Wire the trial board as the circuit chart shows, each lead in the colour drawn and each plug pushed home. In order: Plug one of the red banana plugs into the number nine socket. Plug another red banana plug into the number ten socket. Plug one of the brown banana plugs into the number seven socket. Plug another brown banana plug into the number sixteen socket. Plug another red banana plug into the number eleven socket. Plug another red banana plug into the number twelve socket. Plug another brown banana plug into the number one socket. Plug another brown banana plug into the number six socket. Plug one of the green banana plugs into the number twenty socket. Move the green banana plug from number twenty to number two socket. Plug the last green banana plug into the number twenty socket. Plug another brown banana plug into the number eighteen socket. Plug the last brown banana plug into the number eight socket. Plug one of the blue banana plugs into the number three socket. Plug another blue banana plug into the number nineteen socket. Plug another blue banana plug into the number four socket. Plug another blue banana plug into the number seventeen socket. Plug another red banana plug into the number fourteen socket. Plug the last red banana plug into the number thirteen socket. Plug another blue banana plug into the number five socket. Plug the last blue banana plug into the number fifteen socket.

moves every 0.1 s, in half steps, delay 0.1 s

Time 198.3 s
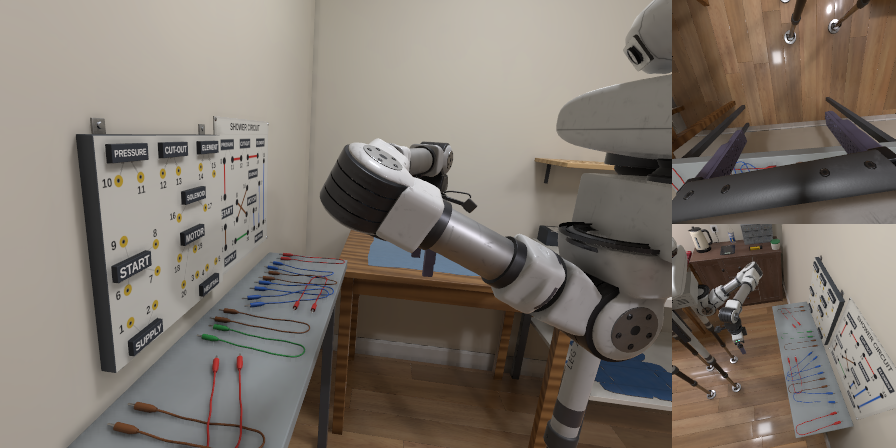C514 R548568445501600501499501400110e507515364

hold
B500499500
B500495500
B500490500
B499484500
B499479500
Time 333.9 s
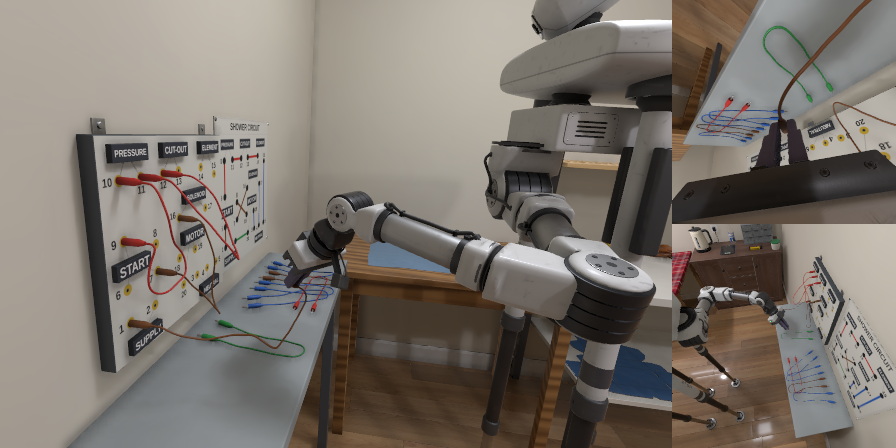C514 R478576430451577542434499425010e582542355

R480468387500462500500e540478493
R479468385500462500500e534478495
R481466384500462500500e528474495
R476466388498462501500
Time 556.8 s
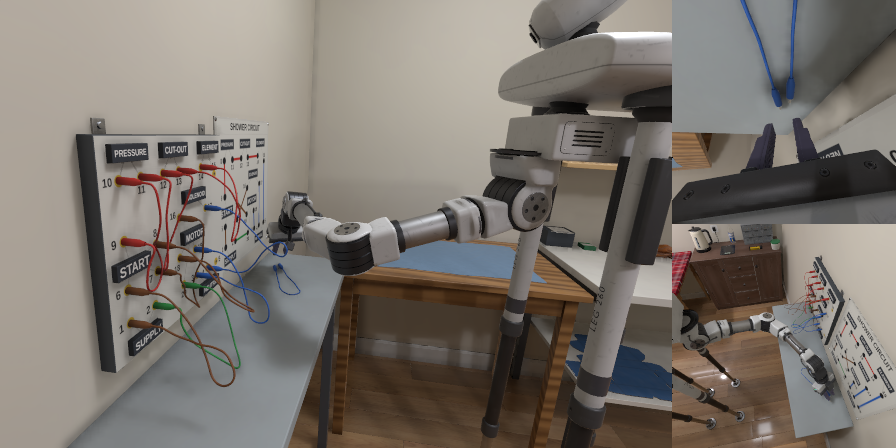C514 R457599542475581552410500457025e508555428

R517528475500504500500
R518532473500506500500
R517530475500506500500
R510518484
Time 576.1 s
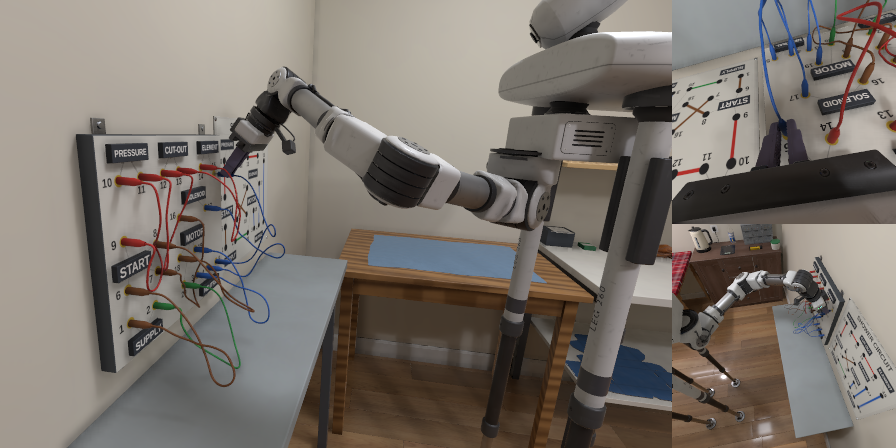C514 R436527461443582508486500401010e522512391

R490500501
R482500502501500502500
R478500503502500506500
R476502504503500510500
R473500502502500508500e499498503
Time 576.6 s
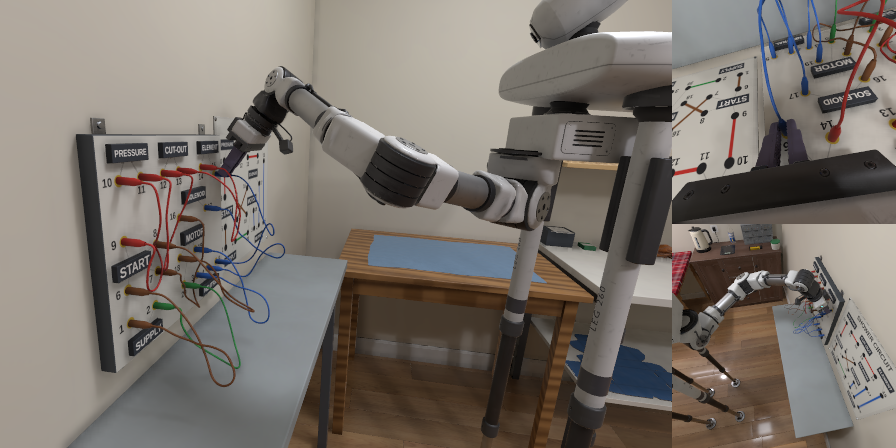C514 R435527462443582508486500401010e521512392

R475500502501500502500
R478500503499500504500
R480504502501500510500
hold
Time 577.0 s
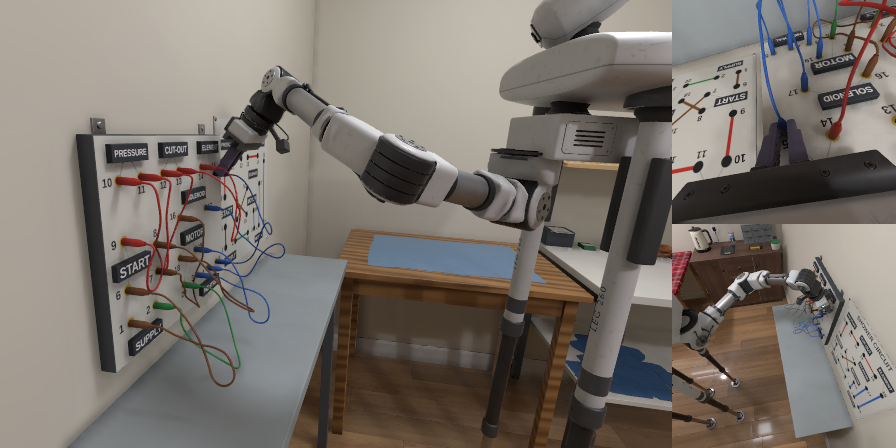C514 R433527462443581508486500401011e521511393

hold
R488504502501500502500
R492502501500500500500
R498502501
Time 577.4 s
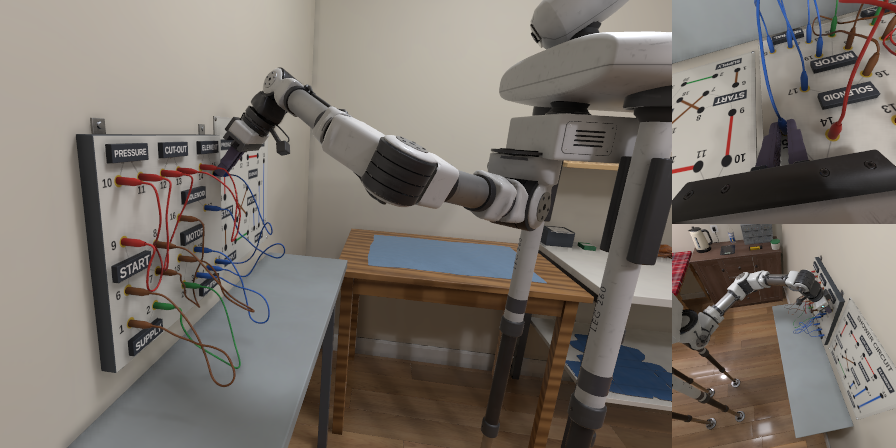C514 R433527462441580508486500401010e521512392

R504502499501500497500
R506502500
hold
hold
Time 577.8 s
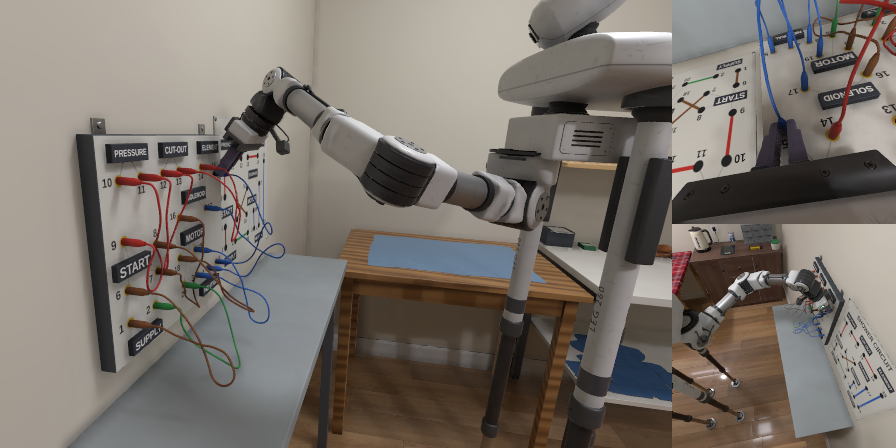C514 R433527462441581508486500401010e521512392

R506502500499500498515
hold
R506502498499500496500
hold
hold
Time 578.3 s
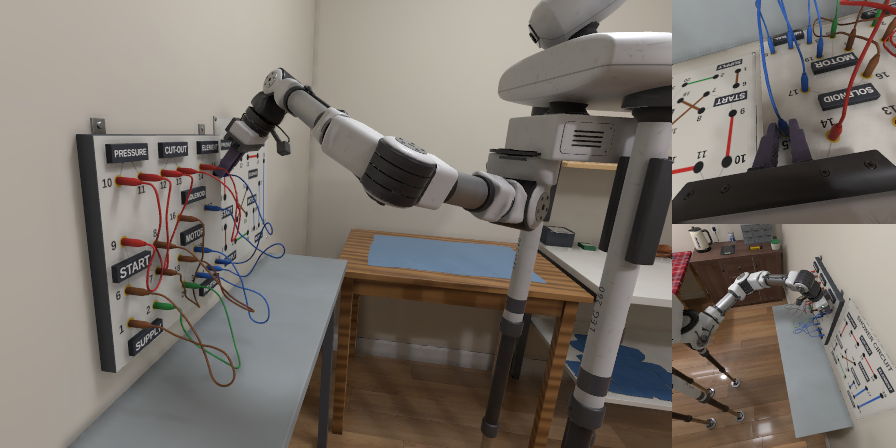C514 R433527462442581508486500401023e521512391

hold
R513486500
R535460497
R564450490e525472475
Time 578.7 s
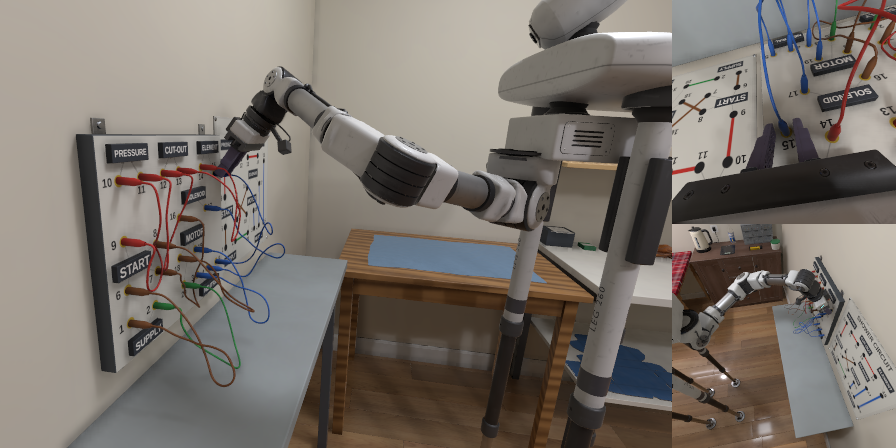C514 R434526461442581508486500401025e521511391

R594460484e539478458
R603472466500496500500e550488446
R596478441501490502500e560496438
R578478416499484504524e569502433
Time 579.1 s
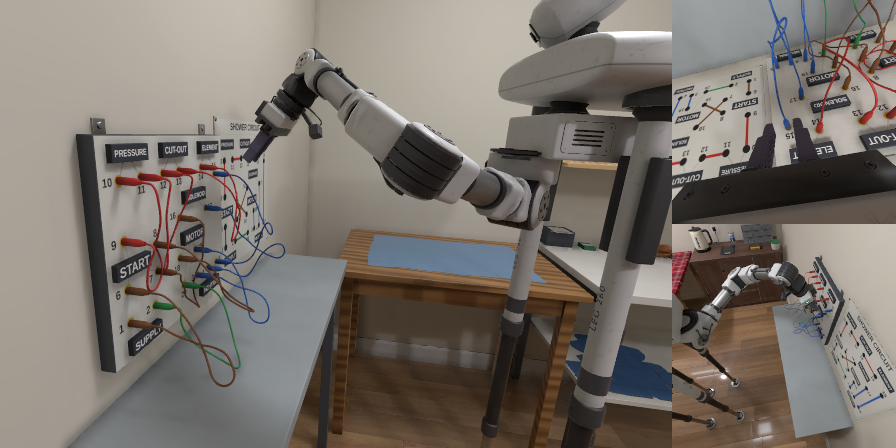C514 R452516457442581508487500401025e529507383

R556476395500480506500e574504436
R539478401500480506500e569504446
R529482421500482506500
R517488450499488504500
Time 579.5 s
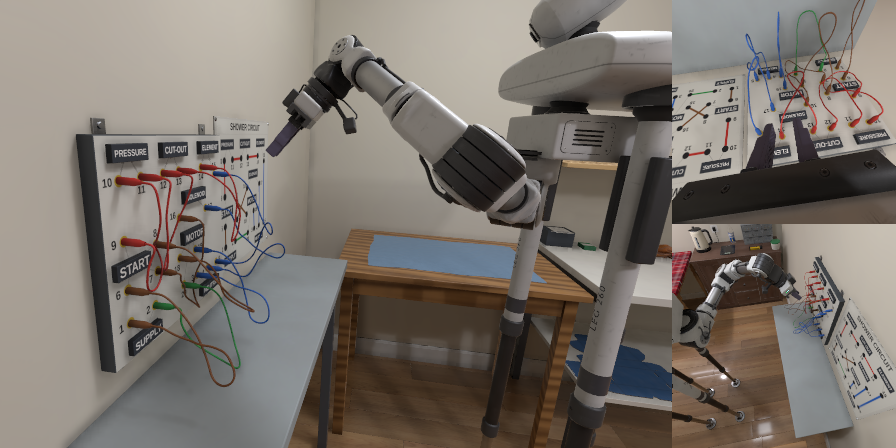C514 R466511437437578500501500400029e545507370

R507496477
R502500493
hold
hold
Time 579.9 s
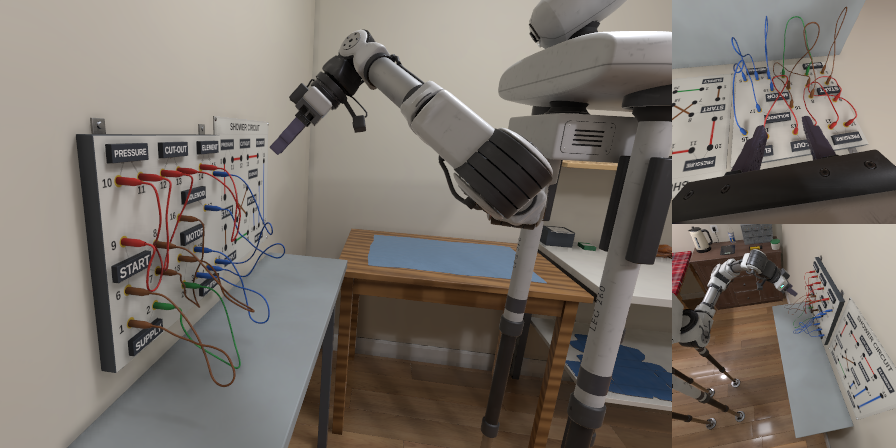C514 R468510431436576496506500400049e549508367

hold
hold
hold
hold
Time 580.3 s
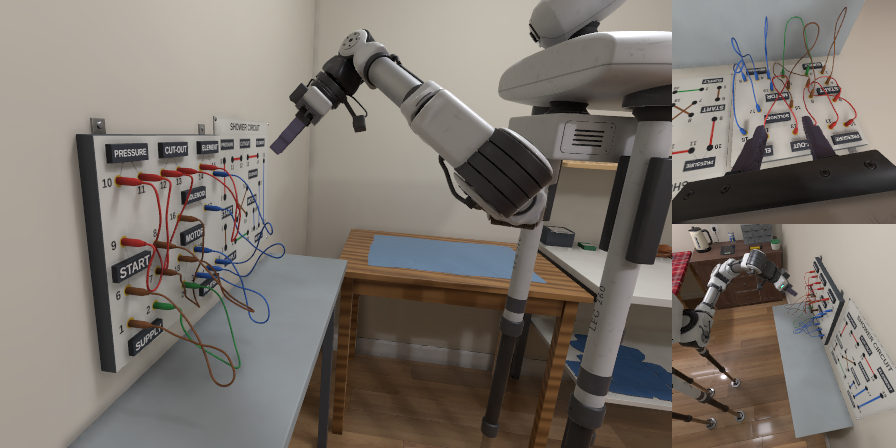C514 R468509431436576496506500400049e549508367

hold
hold
hold
hold
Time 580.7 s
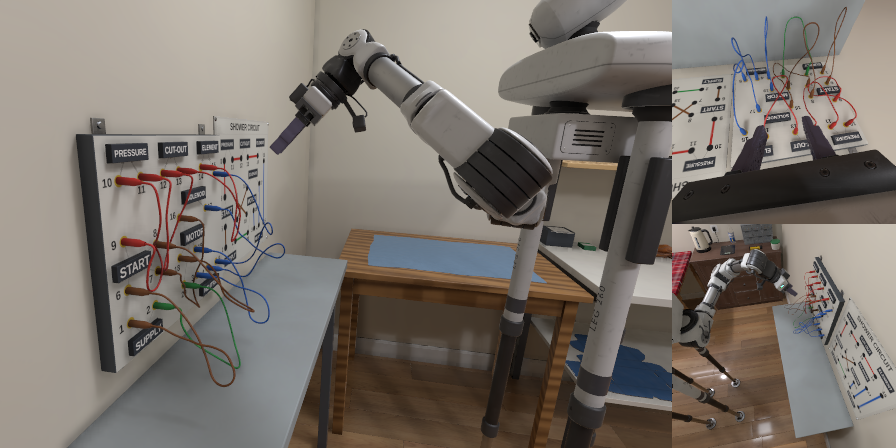C514 R468509431436576496506500400049e549508367

done
